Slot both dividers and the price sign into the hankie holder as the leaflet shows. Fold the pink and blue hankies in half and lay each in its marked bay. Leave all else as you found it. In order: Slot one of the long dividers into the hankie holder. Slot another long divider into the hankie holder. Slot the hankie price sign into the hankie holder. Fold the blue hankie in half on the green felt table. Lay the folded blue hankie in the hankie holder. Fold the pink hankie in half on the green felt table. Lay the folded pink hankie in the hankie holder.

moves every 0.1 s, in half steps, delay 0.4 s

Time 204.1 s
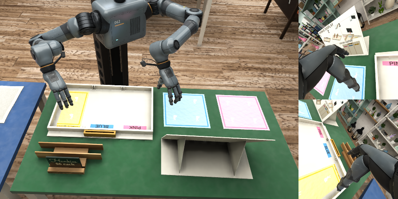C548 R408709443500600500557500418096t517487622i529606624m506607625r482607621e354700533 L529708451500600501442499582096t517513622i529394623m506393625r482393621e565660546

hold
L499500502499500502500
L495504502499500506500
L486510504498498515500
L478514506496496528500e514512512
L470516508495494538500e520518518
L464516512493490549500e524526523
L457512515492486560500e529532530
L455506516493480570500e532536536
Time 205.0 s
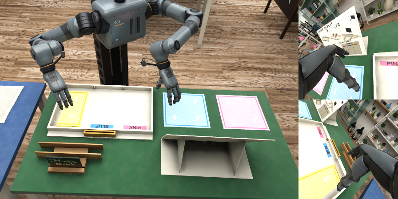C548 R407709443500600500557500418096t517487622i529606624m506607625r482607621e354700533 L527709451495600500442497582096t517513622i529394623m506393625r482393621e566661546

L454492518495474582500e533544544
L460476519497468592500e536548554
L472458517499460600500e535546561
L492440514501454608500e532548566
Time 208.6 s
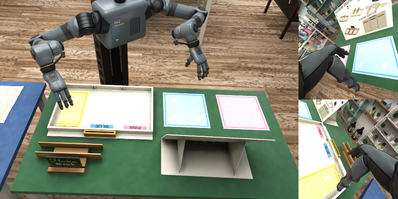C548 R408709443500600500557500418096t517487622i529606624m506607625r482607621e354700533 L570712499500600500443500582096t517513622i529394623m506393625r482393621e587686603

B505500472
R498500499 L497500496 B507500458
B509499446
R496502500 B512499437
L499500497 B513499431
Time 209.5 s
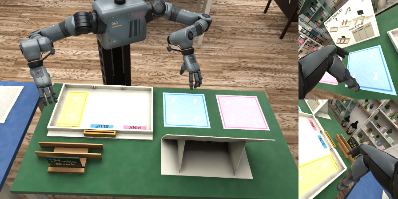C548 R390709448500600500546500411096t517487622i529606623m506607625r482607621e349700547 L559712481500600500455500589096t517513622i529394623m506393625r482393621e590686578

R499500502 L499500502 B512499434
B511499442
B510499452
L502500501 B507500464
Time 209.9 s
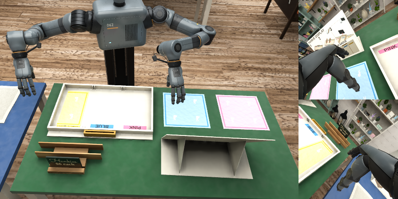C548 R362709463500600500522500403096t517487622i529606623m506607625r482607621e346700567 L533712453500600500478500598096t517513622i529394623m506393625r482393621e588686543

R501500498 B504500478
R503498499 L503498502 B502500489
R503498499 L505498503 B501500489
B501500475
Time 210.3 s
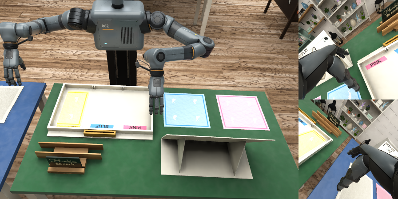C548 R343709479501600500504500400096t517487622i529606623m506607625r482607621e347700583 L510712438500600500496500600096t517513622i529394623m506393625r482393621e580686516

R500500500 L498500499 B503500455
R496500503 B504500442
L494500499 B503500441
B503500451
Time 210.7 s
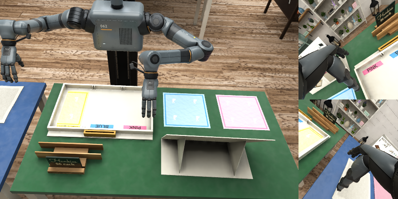C548 R339709483501600500500500400096t517487622i529606623m506607625r482607621e348700587 L504712435500600500501500600096t517513622i529394623m506393625r482393621e578686510

B502500468
L504500500 B501500488
R505500496 L505500498
L504500500
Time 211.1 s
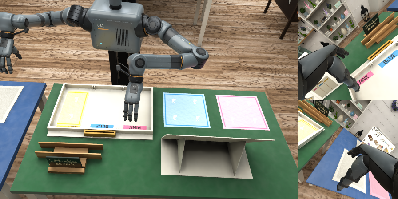C548 R327709501501600500485500401096t517487622i529606623m506607625r482607621e352700603 L483712428500600500516500599096t517513622i529394623m506393625r482393621e567686492

hold
hold
hold
R514504483t500503501i500497501m500497500r500497500 L504500500
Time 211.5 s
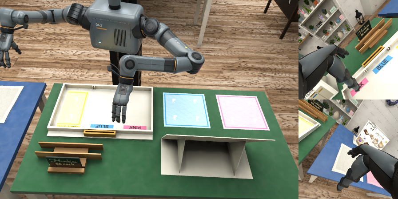C548 R323709509501600500478500402096t517487622i529606623m506607625r482607621e354700609 L474712427500600500522500597096t517513622i529394623m506393625r482393621e562686485

R532506463497498501500t500508502i499492501m500491500r501491500 L509500500
R550510443497494501500t500511501i499489501m500488500r501488500 L512500500
R561514431497494501500t500511501i499488500m500488500r501489500 L514500499
R565514424496494500500t500511500i499489500m500488500r501488500 L516500500
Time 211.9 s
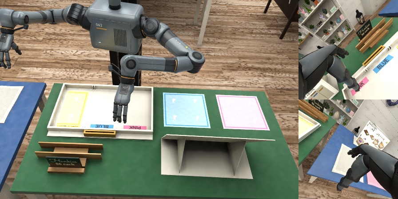C548 R324709508500600500479500402096t517487622i529606623m506607625r482607621e354700608 L475712427500600500522500598096t517513622i529394623m506393625r482393621e563686486

R569514422496494500500t500511500i499489500m500488500r501488500 L516500500
R570516420496494500500t500511500i499488500m500488500r501488500 L516500500
R570516420495494502500t500511500i499489500m500488500r501488500 L516500500
R570514420493494501500t500510500i499488500m500488500r501488500e462456437 L516500500
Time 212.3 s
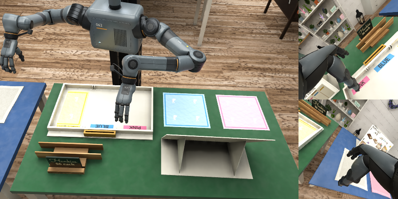C548 R334711497500600499482499402079t517499624i528594625m506595625r483594621e349698604 L478712427500600500522500598096t517513622i529394623m506393625r482393621e565685487

R573514419494494499500t500509500i499488500m500488500r501488500 L518500501
R573516419496494500500t500509500i499494500m500495500r500495500 L518500501
R570516420496494500500t500506500m500498500r500496500 L516502500
R567514421494494499500t500509498i499493498m500496499e485500404 L516500500
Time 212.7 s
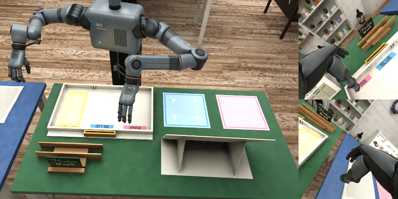C548 R348715480500600496486496401051t517512624i526579625m506579625r485579621e341692593 L481712427500600500522500598096t517513622i529394623m506393625r482393621e567684490

R565514420494494499500t500501500i500498500m500497500e499562399 L516500500
R571516418494494499500t500504499i500498499m500499499e511578394 L516500500
R573516419494494499500t501515496i499493498m500497499e522566395 L516500500
R573514419496492500500t500502500i500499500m500499500 L518500501
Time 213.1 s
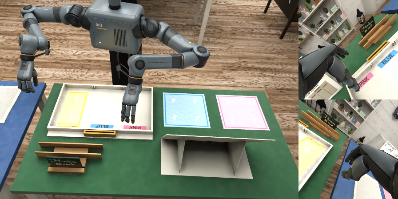C548 R364719463500600494490494401031t517522624i526569625m506570625r485569621e333680575 L485712427500600500522500598096t517513622i529394623m506393625r482393621e570682493

R574514420496492500500t501507499i500497500m500497500 L518500501
R574516420495494502500t499492502i500506502m500502501 L518500501
R572516421495494502500 L515500502
R570516420496494500500 L516500500
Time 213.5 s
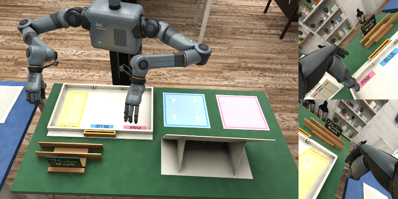C548 R378722446500600491494491401019t517530622i525564623m506567624r486567621e335693553 L488712427500600500522500598096t517513622i529394623m506393625r482393621e572681496

R570516420494494499500i500501500 L516500500
R572516421494492499500 L518500501
R572516421496492500500 L517500503
R568514423496494500500 L516500500
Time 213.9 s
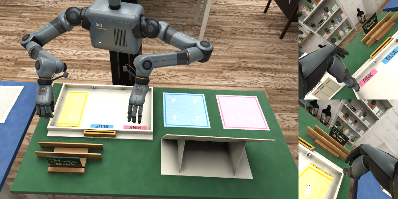C548 R393725429500599488499488401021t517529623i525566625m506567624r486567621e344701533 L492712427500600500522500598096t517513622i529394623m506393625r482393621e575678499

R562514429496496500500 L514500499
R550512443496496500500 L512500500
R536508460 L509500500
R519504478498498499500
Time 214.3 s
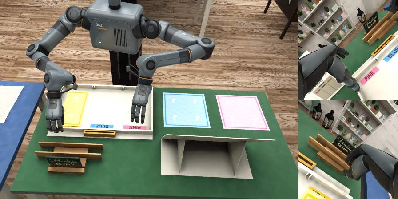C548 R408729412501599486504485401024t516526623i525567625m506567625r486567621e356704516 L495712427500600500522500598096t517513622i529394623m506393625r482393621e577676502

hold
hold
hold
R491518504
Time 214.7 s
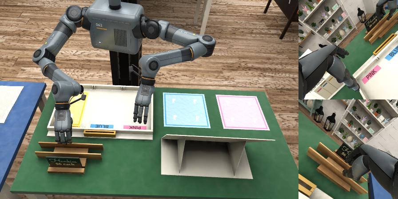C548 R419731399501599484507484402024t516526623i525567625m506567625r486567621e367704506 L498712427500600500522500598096t517513622i529394623m506393625r482393621e578674505

R483536506
R485548506e491514516
R492550502e496514511
R497548501
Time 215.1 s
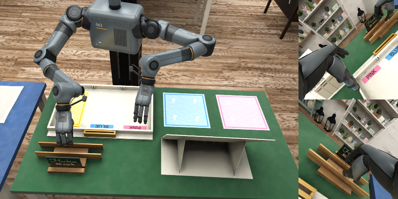C548 R420732398501599483508483402024t516526623i525567625m506567625r486567621e368704505 L498712427500600500522500598096t517513622i529394623m506393625r482393621e578674505

R499542502
R500524500
hold
hold
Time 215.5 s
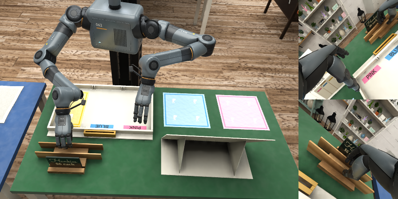C548 R417741399501599483507483402024t516526623i525567625m506567625r486567621e367707508 L498712427500600500522500598096t517513622i529394623m506393625r482393621e578674505

hold
Rt500505500i499494500m500495500r500494500
hold
Ri499494500m500495500r501494500
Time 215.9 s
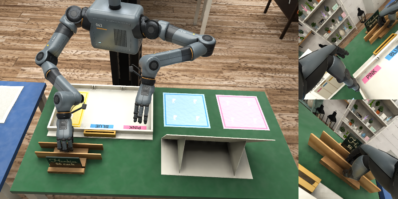C548 R417746399501599483508483402024t516526623i525567625m506567625r486567621e368709509 L498712427500600500522500598096t517513622i529394623m506393625r482393621e578674505

Rt500504500i499494500m500495500r501494500
Ri499494500m500495500r501494500
Rt500504501i499494500m500495500r501494500
Rt500504500i499494499m500495500r501494500
Rt501500500m500495500
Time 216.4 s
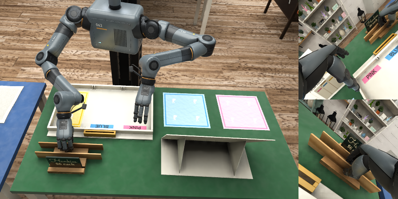C548 R417746399501599483508483402015t517531623i525561625m506563625r486562621e368709509 L498712427500600500522500598096t517513622i529394623m506393625r482393621e578674505

Rt500503499i500497499m500499499r500496499
Rt501508498i500495499m500500499r500496499
Rt501514496i499493498m500499499
Rt502516495i499492497m500498499r500498499
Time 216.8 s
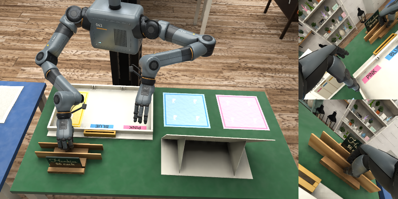C548 R417746399501599483508483402005t516534624i524555625m506556625r487554622e368709509 L498712427500600500522500598096t517513622i529394623m506393625r482393621e578674505

Rr500497499
Ri499491496m500498499
R500488500
R500470500
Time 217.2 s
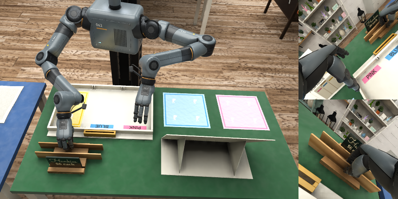C548 R417746399501599483508483402003t517535624i524554625m506554624r487551621e368709509 L498712427500600500522500598096t517513622i529394623m506393625r482393621e578674505

R500452500r500496498
R502444501
R507444508499496502500
R516452520501486503500
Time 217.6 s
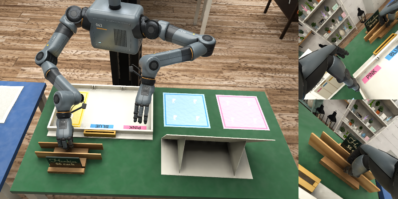C548 R417745399502599483508483402002t517535624i524553625m506553623r487551622e368709509 L498712427500600500522500598096t517513622i529394623m506393625r482393621e578674505

R527464533503476502500
R537482544503468502500e476484510
R539496549503464504500
R541500550503464504500
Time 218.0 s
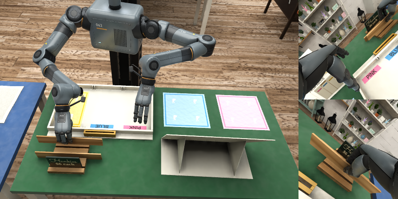C548 R418734401501598483510483402002t517535624i524554625m506553623r487550621e366706508 L498712427500600500522500598096t517513622i529394623m506393625r482393621e578674505

R541502550503464502500
R542500548505464503500
R542500548505464503500
R542498548503464504500
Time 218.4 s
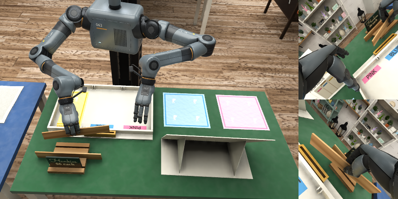C548 R425730409502599485530485406002t517535624i524554625m506553623r487550621e362702509 L498712427500600500522500598096t517513622i529394623m506393625r482393621e578674505

R541500550503464504500
R541500550503464502500
R540500547505466503500
R542498548505466503500
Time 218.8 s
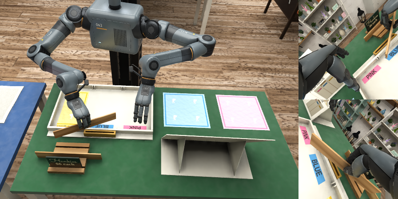C548 R435730421504599489557488419002t517535624i524554625m506553623r487550621e359701511 L498712427500600500522500598096t517513622i529394623m506393625r482393621e578674505

R542498548503464502500
R541500550503464504500
R541500550503464504500
R543500549505464503500
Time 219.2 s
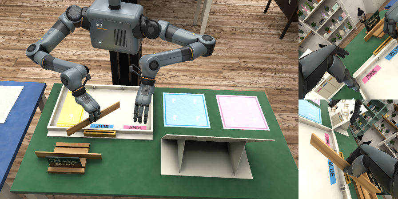C548 R444730432504600492577492436002t517535624i524554625m506553623r487550621e358700511 L498712427500600500522500598096t517513622i529394623m506393625r482393621e578674505

R542498548505464503500
R542498548503464504500
R541500550503464504500
R541500550503464504500
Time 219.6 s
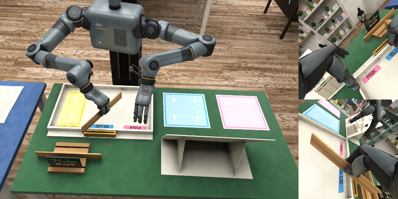C548 R453730443503600495591495459002t517535624i524554625m506553623r487550621e359698509 L498712427500600500522500598096t517513622i529394623m506393625r482393621e578674505

R542502548505466503500
R539506545505468503500
R531516535503474502500
R516532520502486501500
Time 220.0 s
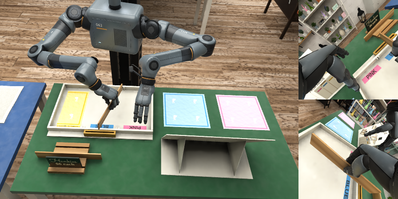C548 R462730453502600497599498485002t517535624i524554625m506553623r487550621e363697505 L498712427500600500522500598096t517513622i529394623m506393625r482393621e578674505

R505532507500494500500t501515496m500499500r500498499
R501516503
hold
hold
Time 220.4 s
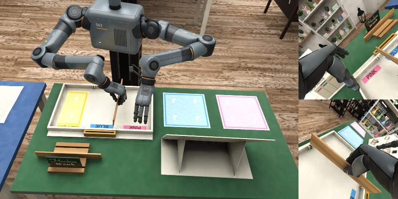C548 R469733462500600500600500507002t517535624i524554625m506553623r487550621e369698502 L498712427500600500522500598096t517513622i529394623m506393625r482393621e578674505

hold
R503502499499500497500
R504504500501500494500
R504504500502498492500
R504504500500498491500
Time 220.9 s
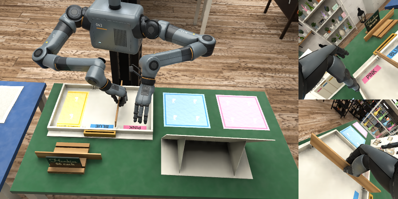C548 R469736463500600500600500508002t517536624i524554625m506553624r487551621e369699502 L498712427500600500522500598096t517513622i529394623m506393625r482393621e578674505

hold
R502500501
hold
hold
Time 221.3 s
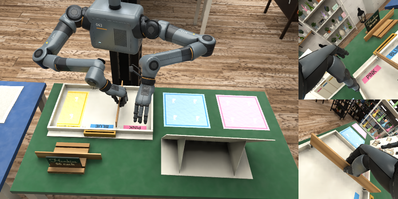C548 R470737463503600500600497508002t517536624i524554625m506553624r487551621e369701503 L498712427500600500522500598096t517513622i529394623m506393625r482393621e578674505

hold
hold
R501498503501498503500
R501502503
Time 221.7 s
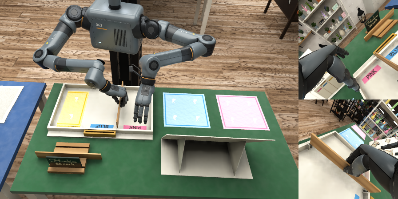C548 R471737463506600500599494509002t517536624i524554625m506553624r487551621e369702503 L498712427500600500522500598096t517513622i529394623m506393625r482393621e578674505

R500506500
R501508498
R502504501
R501502503
R498502503
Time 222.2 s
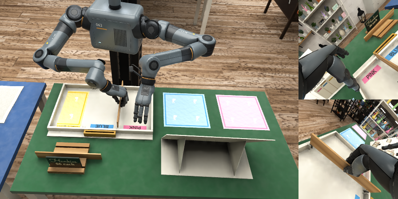C548 R471738463505600501599495510002t517536624i524554625m506553624r487551621e369701503 L498712427500600500522500598096t517513622i529394623m506393625r482393621e578674505

R496504503
R496504503
R499504502
R502504501
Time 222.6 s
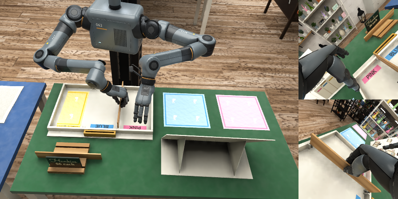C548 R471739463505600501599495510002t517536624i524554625m506553624r487551621e370702503 L498712427500600500522500598096t517513622i529394623m506393625r482393621e578674505

R503506502
R503506499
R500508500503500499500
R498508499
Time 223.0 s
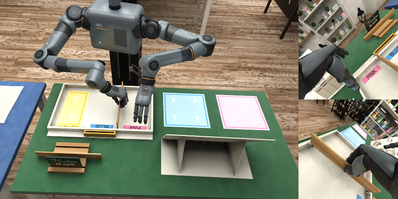C548 R471740463505600501599495510002t516536624i524554625m506553624r487551621e369702504 L498712427500600500522500598096t517513622i529394623m506393625r482393621e578674505

R500508500
R500508500
R500508500
R500510500
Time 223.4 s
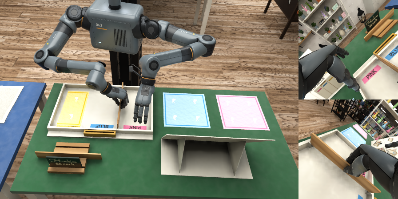C548 R471741463505600502599495509002t516536624i524554625m506553624r487551621e370703504 L498712427500600500522500598096t517513622i529394623m506393625r482393621e578674505

R500510500
R500508500
R500508500
R500508500
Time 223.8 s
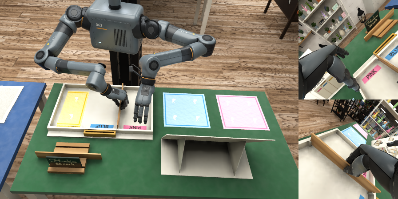C548 R471743463505600502599495509002t516536624i524554625m506553624r487551621e370704504 L498712427500600500522500598096t517513622i529394623m506393625r482393621e578674505

R500506500
hold
hold
Rt500507498i500495499r500499500
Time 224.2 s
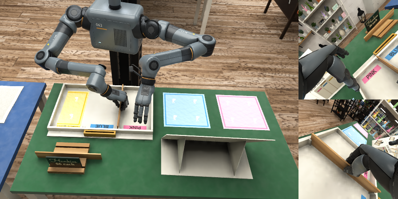C548 R471745463505600502599495509002t516536624i524554625m506553624r487551621e370704504 L498712427500600500522500598096t517513622i529394623m506393625r482393621e578674505

Rt500499500i500499500m500499500r500499500
Ri500501500m500501500r500501500
Rt500499500i500502499m500502500r500502500
Rt500499500i500503500m500503500r500503500
Rt500498500i500503500m500504500r500503500
Rt500493499i501509499m500509500r499508499
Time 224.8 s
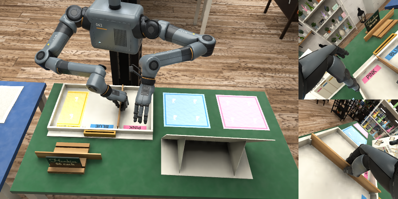C548 R471746463505600502599495509004t516534624i524554626m506553624r487551621e370705504 L498712427500600500522500598096t517513622i529394623m506393625r482393621e578674505

Rt500493499i501510499m500510500r499513500
Ri501508500m500508501r499512500
hold
Rt501500500
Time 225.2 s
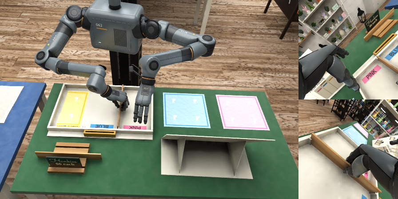C548 R471746463505600502599495510009t516532624i524558625m506557624r487554621e370705504 L498712427500600500522500598096t517513622i529394623m506393625r482393621e578674505

hold
hold
hold
R502488501
